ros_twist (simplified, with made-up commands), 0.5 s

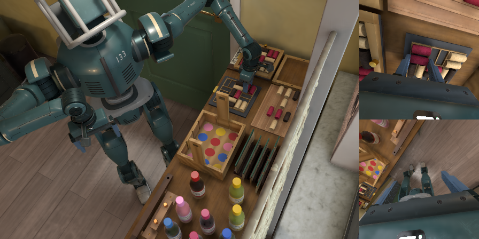R 333 -115 352, 0 0 -100, 0 -100 0, 110. L 170 546 39, 2 -6 -100, 58 -81 6, 44. Base. Camera 968 6 1221, -55 13 -82, 42 90 -13

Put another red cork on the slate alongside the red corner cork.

right_twist: {linear: {x: 0.000, y: 0.000, z: 0.000}, angular: {x: 0.00, y: 0.00, z: 0.00}}
right_gripper: {position: 0.110}
left_twist: {linear: {x: 0.001, y: -0.001, z: -0.009}, angular: {x: 0.00, y: 0.00, z: 0.00}}
left_gripper: {position: 0.059}
cmd_vel: {linear: {x: 0.000, y: 0.000}, angular: {z: 0.000}}
